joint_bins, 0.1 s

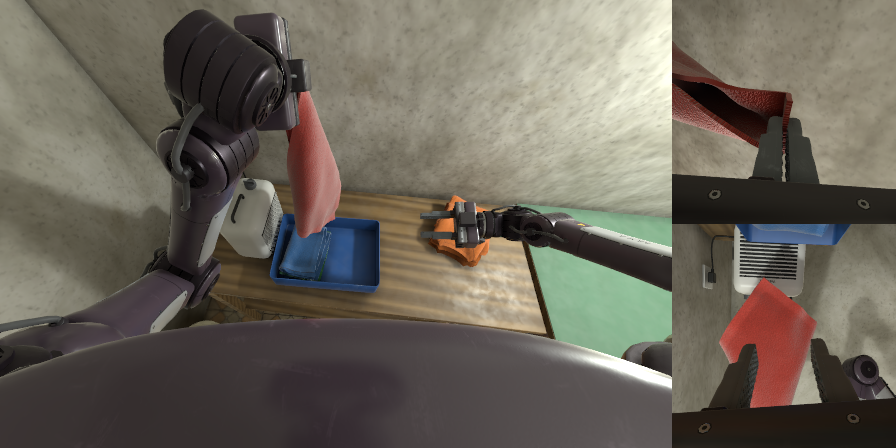R joints 51 69 -94 82 -8 61 32, 451 -239 273, 14 96 -26, -98 11 -14, 42. L joints 36 9 -31 135 0 -107 -55, 503 65 634, 86 -10 -50, 50 5 86, 3. Torso joints 920. Base. Head 0 60. Camera 122 -3 854, 50 0 -87, 0 -100 0

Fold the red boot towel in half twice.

128 128 128 128 128 128 128 98 128 128 129 128 128 128 127 1 128 128 128 128 128 128
